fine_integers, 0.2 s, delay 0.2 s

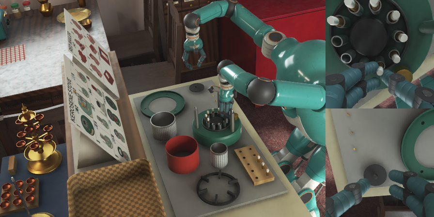R 437 -377 200, 0 -1 -100, 100 -7 1, 25, tips 0 -22 146, 12 20 147, -12 20 147. L 399 -50 120, -1 1 -100, -70 -71 0, 0, tips 0 9 146, 12 -10 148, -12 -6 145. Base. Camera 929 1283 1245, -15 -79 -60, -96 26 -11
43707,-37673,20024,22900,21393,-16,2503,0,-2181,14567,1151,2033,14667,-1152,2032,14676,39906,-4973,12006,-29046,11911,137,19,0,937,14597,1151,-981,14753,-1151,-603,14503,0,0,0

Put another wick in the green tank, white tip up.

43690,-37694,20023,22900,21393,-16,2529,0,-2190,14564,1152,2013,14667,-1152,2011,14675,39910,-4970,12243,-29053,11913,134,222,0,1144,14598,1152,-1099,14760,-1151,-803,14503,-1,8,0
